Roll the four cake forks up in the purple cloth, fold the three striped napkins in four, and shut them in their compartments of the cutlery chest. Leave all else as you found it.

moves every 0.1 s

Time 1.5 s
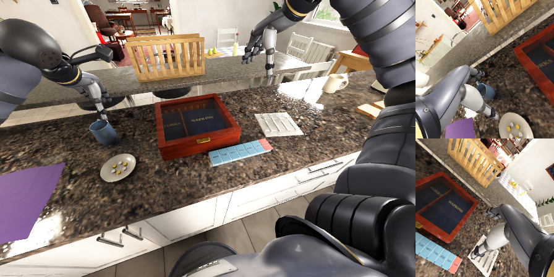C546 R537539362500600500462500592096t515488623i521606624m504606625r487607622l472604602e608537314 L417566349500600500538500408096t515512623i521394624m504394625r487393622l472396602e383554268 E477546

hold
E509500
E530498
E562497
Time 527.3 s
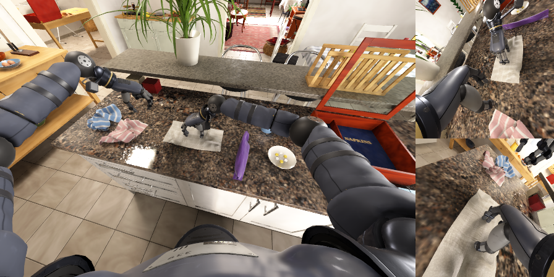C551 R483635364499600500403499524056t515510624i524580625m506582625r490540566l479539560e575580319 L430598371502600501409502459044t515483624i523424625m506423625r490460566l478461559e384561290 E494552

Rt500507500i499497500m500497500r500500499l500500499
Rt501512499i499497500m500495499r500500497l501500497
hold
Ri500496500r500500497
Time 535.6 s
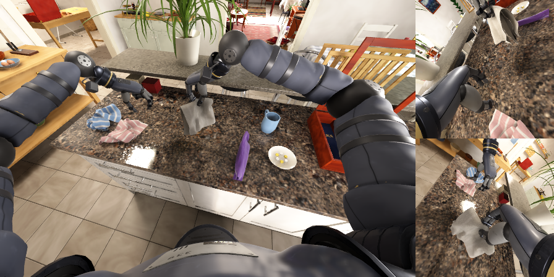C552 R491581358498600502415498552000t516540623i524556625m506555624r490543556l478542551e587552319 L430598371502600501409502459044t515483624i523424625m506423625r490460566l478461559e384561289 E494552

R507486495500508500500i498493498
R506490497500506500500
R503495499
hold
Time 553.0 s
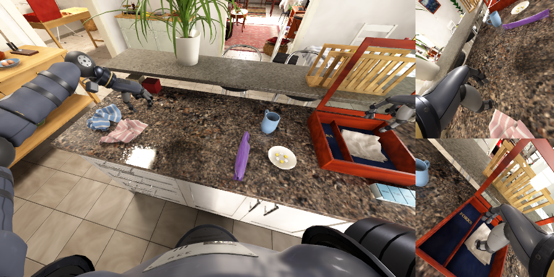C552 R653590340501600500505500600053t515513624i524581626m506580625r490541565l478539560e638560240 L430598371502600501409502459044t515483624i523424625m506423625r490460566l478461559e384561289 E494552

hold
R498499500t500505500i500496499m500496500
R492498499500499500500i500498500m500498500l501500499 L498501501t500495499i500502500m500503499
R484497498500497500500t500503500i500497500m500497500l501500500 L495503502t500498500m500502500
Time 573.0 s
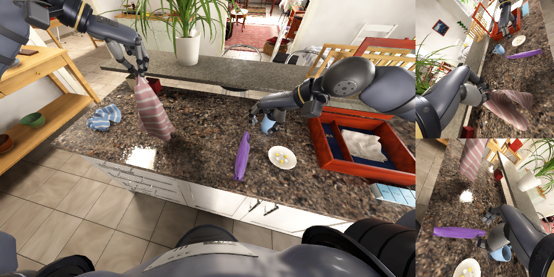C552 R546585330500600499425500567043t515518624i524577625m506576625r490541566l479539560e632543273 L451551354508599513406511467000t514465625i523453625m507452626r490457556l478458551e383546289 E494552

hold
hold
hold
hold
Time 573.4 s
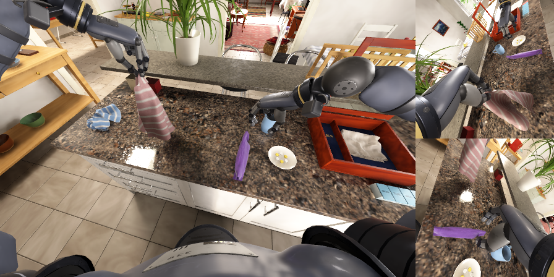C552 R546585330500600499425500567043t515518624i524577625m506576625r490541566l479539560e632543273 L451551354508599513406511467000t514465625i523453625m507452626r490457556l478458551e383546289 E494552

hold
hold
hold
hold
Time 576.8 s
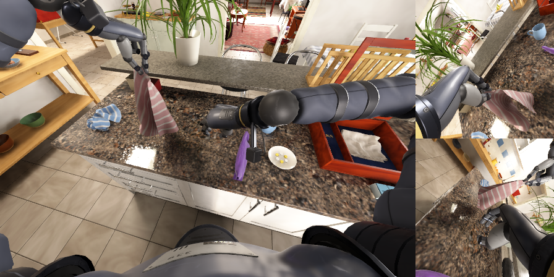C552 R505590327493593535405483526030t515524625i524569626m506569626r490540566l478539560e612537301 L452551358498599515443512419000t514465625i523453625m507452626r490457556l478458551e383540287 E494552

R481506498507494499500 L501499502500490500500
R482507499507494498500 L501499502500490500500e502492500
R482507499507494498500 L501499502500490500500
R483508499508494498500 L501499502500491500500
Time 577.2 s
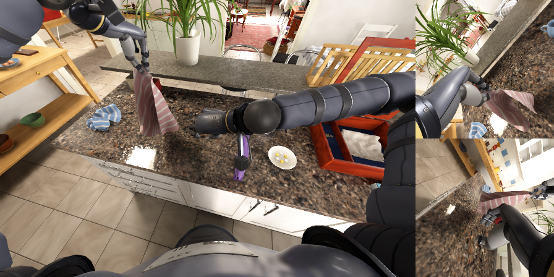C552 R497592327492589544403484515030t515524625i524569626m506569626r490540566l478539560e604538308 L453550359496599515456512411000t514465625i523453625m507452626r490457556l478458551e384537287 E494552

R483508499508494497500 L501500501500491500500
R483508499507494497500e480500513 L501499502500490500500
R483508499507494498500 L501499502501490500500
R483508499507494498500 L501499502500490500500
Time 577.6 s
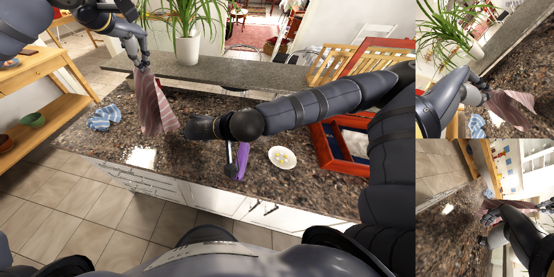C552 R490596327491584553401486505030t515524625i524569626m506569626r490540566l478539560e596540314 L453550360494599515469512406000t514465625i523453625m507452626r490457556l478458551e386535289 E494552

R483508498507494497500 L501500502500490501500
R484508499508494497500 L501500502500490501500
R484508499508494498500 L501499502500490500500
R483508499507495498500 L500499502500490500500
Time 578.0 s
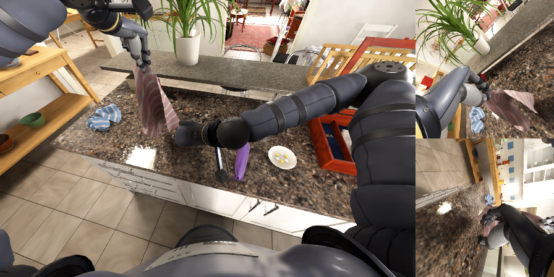C552 R482599327489578561401490494030t515524625i524569626m506569626r490540566l478539560e587543318 L453550361491599513484512402000t514465625i523453625m507452626r490457556l478458551e389533291 E494552

R483508499507495498500 L501499502500490500500
R483508499507494498500 L501499502500490500500
R484508499507494497500 L501499502500490500500
R484508499507494497500 L501500502500491500500
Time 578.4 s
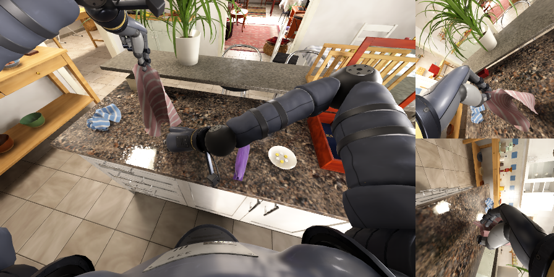C552 R475602326487572568401495485030t515524625i524569626m506569626r490540566l478539560e579545322 L453549362490599512499512401000t514465625i523453625m507452626r490457556l478458551e392531293 E494552

R484507500508494498500 L501500502500491501500
R487506499506495498500e486502504 L500499502500492501500
R491505499504497499500e489499503 L501499501500494500500
R495502499502498500500e494500501
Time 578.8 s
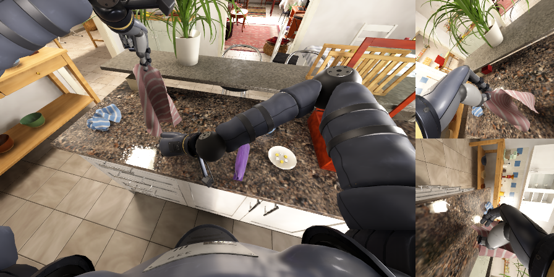C552 R469605327484566573402500478030t515524625i524569626m506569626r490540566l478539560e572547324 L454550363488599510510512401000t514465625i523453625m507452626r490457556l478458551e395530295 E494552

hold
R500500500
hold
hold
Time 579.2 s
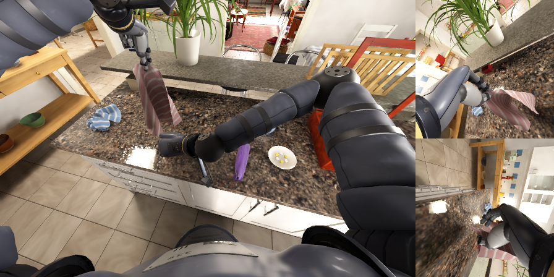C552 R469605327483566573403500477030t515524625i524569626m506569626r490540566l478539560e572547324 L454549363488599510511512401000t514465625i523453625m507452626r490457556l478458551e395530295 E494552

hold
hold
hold
hold
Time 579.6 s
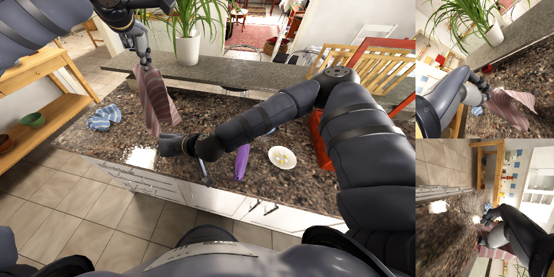C552 R469605327483566573403500477030t515524625i524569626m506569626r490540566l478539560e572547324 L454549363488599510511512401000t514465625i523453625m507452626r490457556l478458551e395530295 E494552

hold
hold
hold
hold
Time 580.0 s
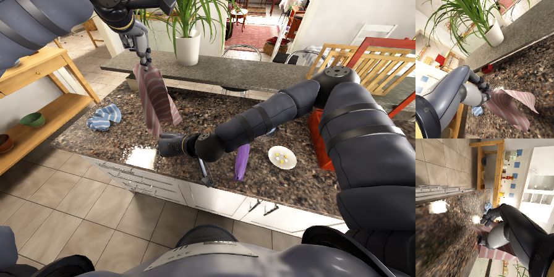C552 R469605327483566573403500477030t515524625i524569626m506569626r490540566l478539560e572547324 L454549363488599510511512401000t514465625i523453625m507452626r490457556l478458551e395530295 E494552

hold
hold
hold
hold
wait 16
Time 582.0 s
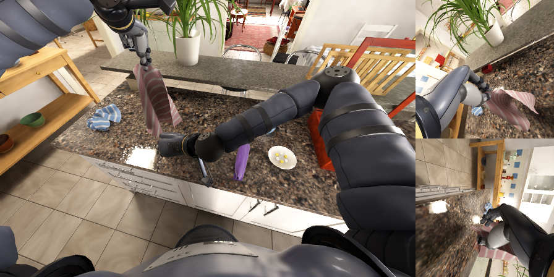C552 R469605327483566573403500477030t515524625i524569626m506569626r490540566l478539560e572547324 L454549363488599510511512401000t514465625i523453625m507452626r490457556l478458551e395530295 E494552

R500500503500501500500
R500499506500502500500
R499498509500503500500
R498498511500503500500
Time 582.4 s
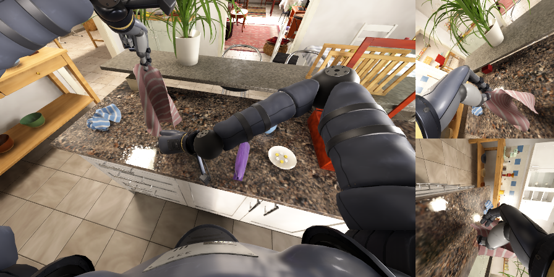C552 R468605330485566574402500481030t515524625i524569626m506569626r490540566l478539560e571547324 L454549363488599510511512401000t514465625i523453625m507452626r490457556l478458551e395530295 E494552

R498499512500504500500
R499498513500504500500
R499498513500504500500
R499498513500504500500
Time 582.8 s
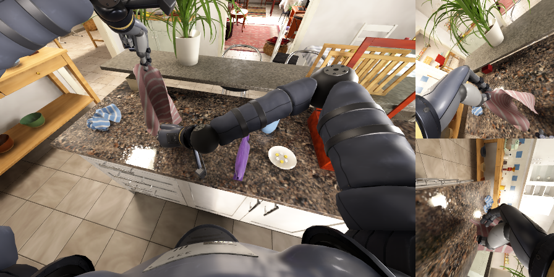C552 R468604335490566575401500487030t515524625i524569626m506569626r490540566l478539560e570546324 L454549363488599510511512401000t514465625i523453625m507452626r490457556l478458551e395530295 E494552

R499499513500504500500
R499499513500504500500
R499499513500503500500
R498499513500502500500e497495500
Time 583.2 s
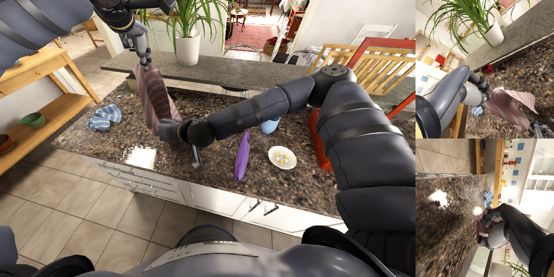C552 R468604341494566575400500492030t515524625i524569626m506569626r490540566l478539560e570546324 L454549363488599510511512401000t514465625i523453625m507452626r490457556l478458551e395530295 E494552

R498499513
R499499513
R500499512
R500500513
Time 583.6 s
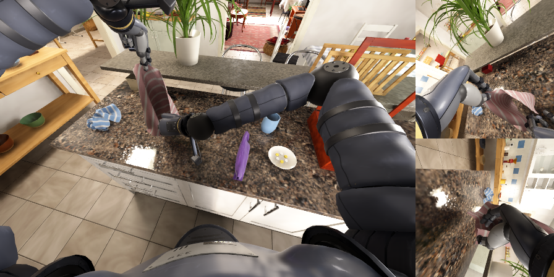C552 R467603347494566575400500492030t515524625i524569626m506569626r490540566l478539560e569544324 L454549363488599510511512401000t514465625i523453625m507452626r490457556l478458551e395530295 E494552

R499500513
R499500513
R499500510
R499500507
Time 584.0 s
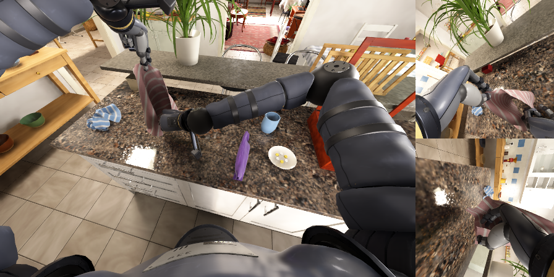C552 R467604352494566575400500492030t515524625i524569626m506569626r490540566l478539560e569544324 L454549363488599510511512401000t514465625i523453625m507452626r490457556l478458551e395530295 E494552

hold
hold
hold
hold
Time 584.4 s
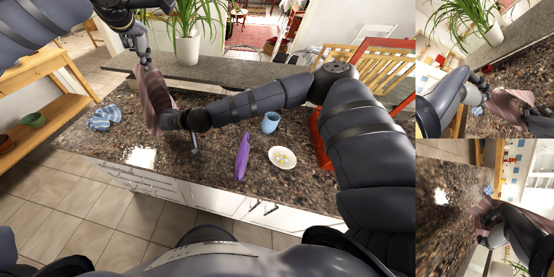C552 R467604352494566575400500492030t515524625i524569626m506569626r490540566l478539560e569544324 L454549363488599510511512401000t514465625i523453625m507452626r490457556l478458551e395530295 E494552

hold
hold
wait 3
Rt500505500i500495500m500495500
Rt500506500i500494500m500494500
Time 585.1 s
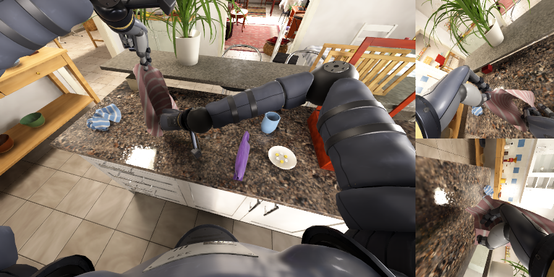C552 R467604352494566575400500492025t515526625i524567626m506567626r490540566l478539560e569544324 L454549363488599510511512401000t514465625i523453625m507452626r490457556l478458551e395530295 E494552

Ri500494500m500494500
Rt500505500i500494500m500494500
Rt500504500i500494500m500494500
Rt500505500i500494500m500494500
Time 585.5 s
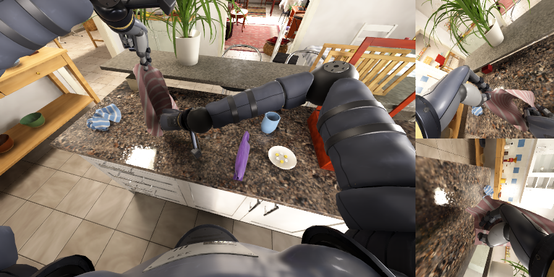C552 R467604352494566575400500492012t515532625i524559626m506559626r490540566l478539560e569544324 L454549363488599510511512401000t514465625i523453625m507452626r490457556l478458551e395530295 E494552

Rt500505500i500494500m500494500
Rt500505500i500494500m500494500
Rt500505499i500493499m500493499
Rt500505500i500493499m500493499
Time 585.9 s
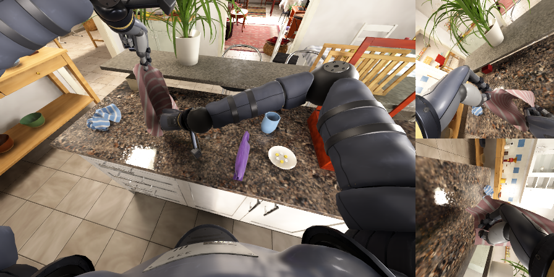C552 R467604352494566575400500492000t515538624i524552626m506552626r490540566l478539560e569544324 L454549363488599510511512401000t514465625i523453625m507452626r490457556l478458551e395530295 E494552

Rt500505500i500494499m500494499
hold
Rt500506498
Rt501512496i497494498m499493497r500500498l500500498
Rt501515495i497492497m499491496r500500497l501500497
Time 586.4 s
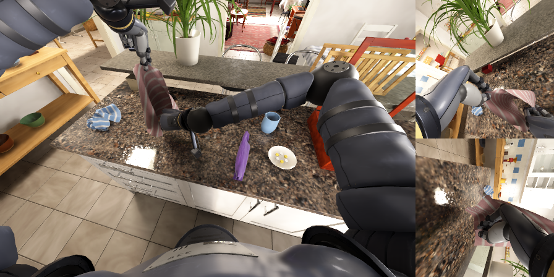C552 R467604352494566575400500492000t515537625i525550626m506550627r490540565l478539559e569544324 L454549363488599510511512401000t514465625i523453625m507452626r490457556l478458551e395530295 E494552

hold
Rr500500497l501501497
Rr500500497
Rl501500498
Rr500500497l500500498
Rl500500498
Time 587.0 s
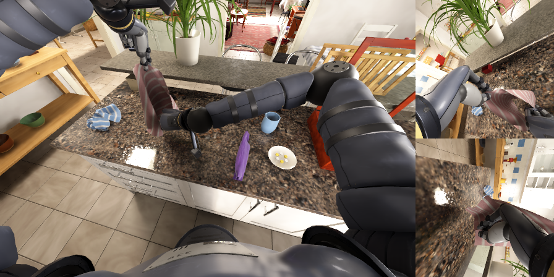C552 R467604352494566575400500492000t515536625i525549625m507549627r490540560l479540554e569544324 L454549363488599510511512401000t514465625i523453625m507452626r490457556l478458551e395530295 E494552

Rr500500497l500500498
Rr500501497l500501498
hold
hold
Rr499501499l500501499
hold
Rr499501499
Rr500502499
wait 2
R501498498499501500500 L502500500500502500500
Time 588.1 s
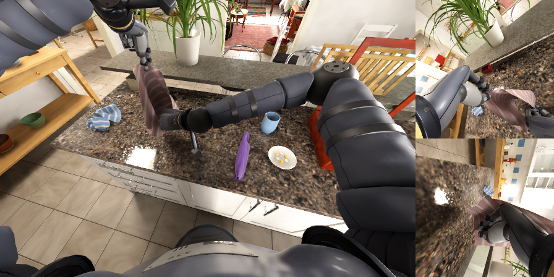C552 R467604352494566575400500492000t515536625i525549625m507549627r490543556l478542551e569544324 L454549363488599510511512401000t514465625i523453625m507452626r490457556l478458551e395530295 E494552

R502497495499502500500 L503501500500504500500
R503495492498502500500 L505501501500506500500
R504495489497502500500 L507501501500508500500
R504494488497502500500 L507501501500509500500
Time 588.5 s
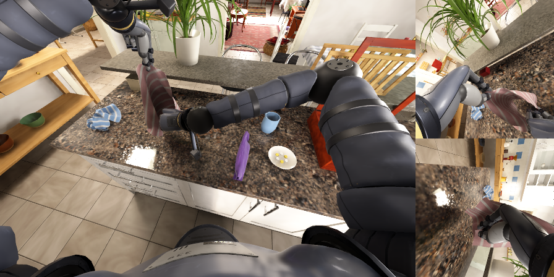C552 R468602349496568573400500495000t515536625i525549625m507549627r490543556l478542551e570543324 L456550363489599511502512401000t514465625i523453625m507452626r490457556l478458551e395531295 E494552

R504494488497503500500 L507502501500509500500
R504493489496503500500 L507502501500509500500
R504494489496502500500e501490499 L507502501500509500500e499501499
R504494489497502500500 L507502501500509500500e498501499
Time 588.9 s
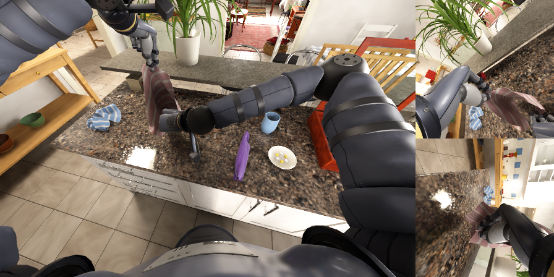C552 R470599344499572569400499498000t515536625i525549625m507549627r490543556l478542551e571540323 L459551364490599513488511401000t514465625i523453625m507452626r490457556l478458551e394532295 E494552

R504494488497503500500 L507501501500509500500e497504499
R504494488496503500500 L507502501500509499500e498505500
R504494489496503500500 L507502501500509499500
R504494489497502500500 L507502501500509500500
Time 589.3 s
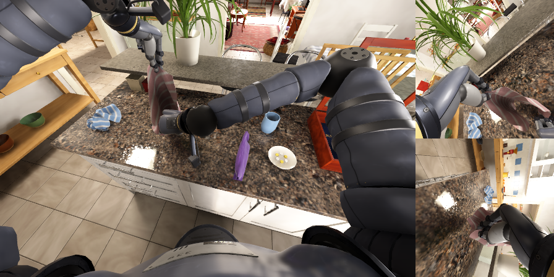C552 R472597339501575566400499503000t515536625i525549625m507550627r490543556l478542551e571537323 L462552364493599514475511404000t514465625i523453625m507452626r490457556l478458551e394534295 E494552

R504494488497502500500 L507502502500509500500
R504493488497502500500 L507502502500509500500
R504493490497503500500 L507501501500509500500
R504492490496503500500 L507501501500509500500
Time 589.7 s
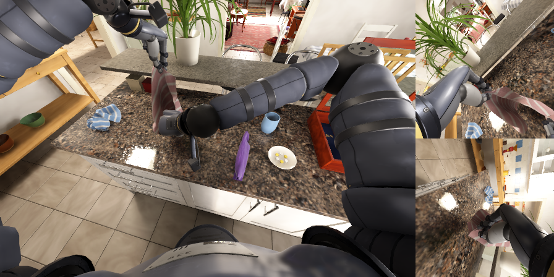C552 R473595334503578562400499506000t515537625i525549625m507550627r490543556l478542551e572535322 L465553365494599515462511408000t514465625i523453625m507452626r490457556l478458551e394535296 E494552

R504491490496502500500 L507502501500509500500
R505491491496502500500 L507502501500509500500
R506491492497503500500 L508502501500509500500
R506490492497503500500 L509502501500509500500
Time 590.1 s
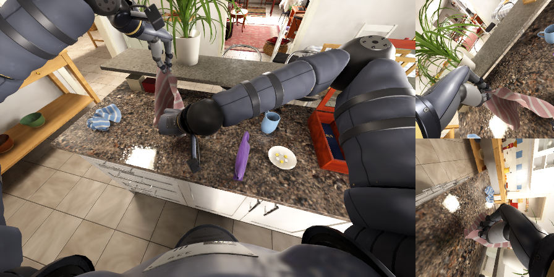C552 R476591330505582558400499510000t515537625i525549625m507550627r490543556l478542551e573532321 L468553365496599515450511414000t514465625i523453625m507452626r490457556l478458551e395537297 E494552

R505490493496502500500 L509503501500509500500
R505489493496502500500 L510504501500509500500
R506489493497502500500 L512504501500509500500
R506490493497502500500 L513505501500510500500
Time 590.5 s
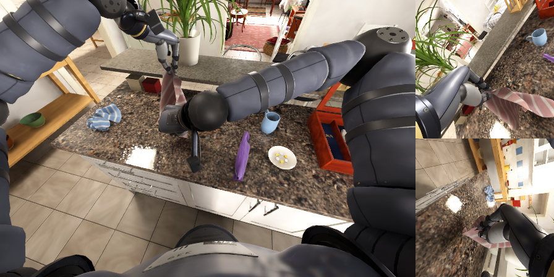C552 R478586326507584553401500513000t515537625i525549625m507550627r490543556l478542551e575529320 L473555366498599515439511422000t514465625i523453625m507452626r490457556l478458551e396539299 E494552

R506490493497503500500 L513506501500509500500
R505490493497503500500e504489495 L514506501500509500500e505502505
R505489493496502500500 L514505501500509500500
R506489493496502500500 L513505501500509500500
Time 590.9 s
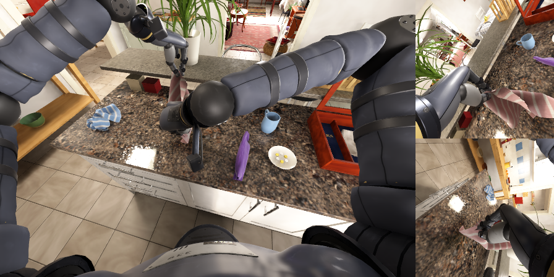C552 R480582323509587548401500517000t515537625i525549625m507550627r490543556l478542551e577525318 L479557366500599515428511431000t514465625i523453625m507452626r490457556l478458551e399540301 E494552

R506489493497502500500 L513505501500509499500
R506490493497502500500 L514506501500509499500
R505490493496502500500 L513506501500509500500
R506490493496503500500 L514505501501509500500
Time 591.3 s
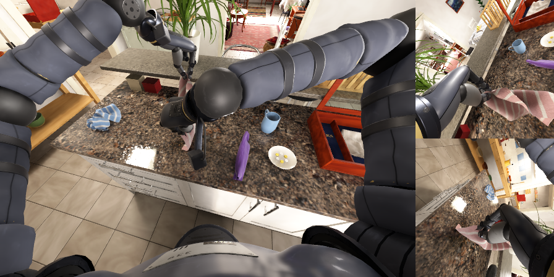C552 R483577320510589544402501520000t515537625i525549625m507550627r490543556l478542551e579522316 L485560367502599515419511442000t514465625i523453625m507451626r490457556l478458551e403543304 E494552

R507490494497503499500 L514505501501509500500
R508491494497502500500 L514506500500509500500
R509491495497502500500 L513506501500509500500
R510492495498501500500 L515506501500509500500
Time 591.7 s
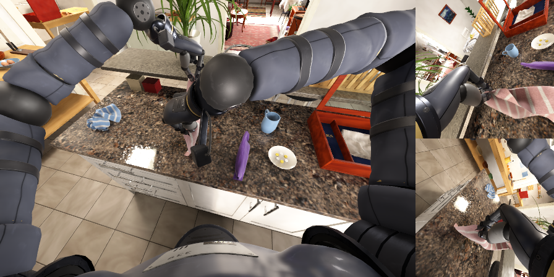C552 R487573317512591539403502523000t515537625i525549625m507550627r490543556l478542551e582520314 L491562367505599515412511453000t514465625i523453625m507451626r490457556l478458551e407545306 E494552

R510493496498501501500 L516506500500508500500
R511493497 L517506499500506500500
R512493497498501501500 L517506499500505500500
R512493497 L518506498500504500500
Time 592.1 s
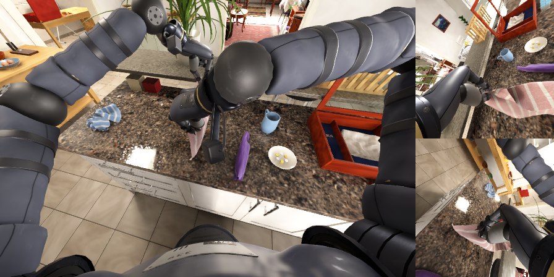C552 R491570316511592536403502524000t515537625i525549625m507550627r490543556l478542551e588520311 L498565367506599515408511463000t514465625i523453625m507451626r490457556l478458551e413547309 E494552

R512494497499501501500 L518506498500503500500e512499505
R512494497498501500500 L518506498500503500500e511499504
R512494497498501500500 L518505498500504500500
R512494497499501501500 L518506498500504500500
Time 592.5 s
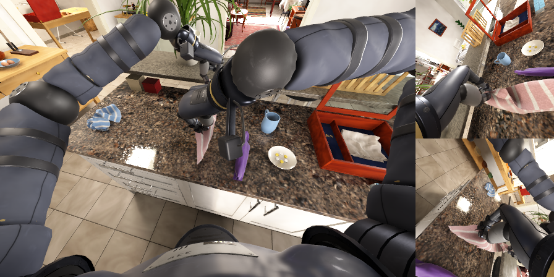C552 R496568314510593534403501526000t515537625i525549625m507550627r490543556l478542551e594520309 L506568366507599514406511467000t514465625i523453625m507451626r490457556l478458551e418548311 E494552

R512494497498501501500 L518506498500503500500
R512494497e514499491 L518506498500503500500
R511494497499501500500e513498491 L518505498500503500500
R509495498499501501500e511501493 L514504498500503499500
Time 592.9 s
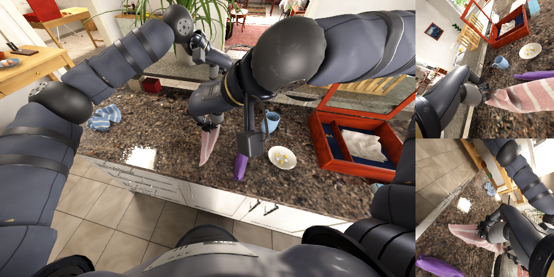C552 R501565313510594532404501527000t515537625i525549625m507550627r490543556l478542551e600520305 L514570365507599513405511472000t514465625i523453625m507451626r490457556l478458551e424549313 E494552

R506496499e508501495 L510503498
R503498499499500500500 L505502499501501500500
L501501500
hold
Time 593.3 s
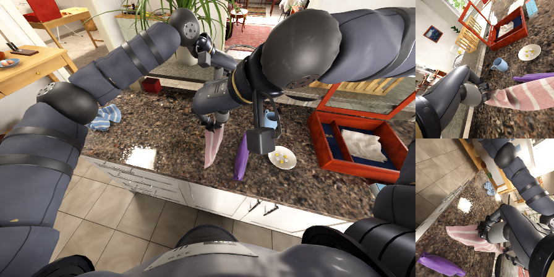C552 R503565313509595531404500527000t515537625i525549625m507550627r490543556l478542551e602521303 L517572365508599514404511474000t514465625i523453625m507451626r490457556l478458551e426549313 E494552

hold
hold
hold
hold
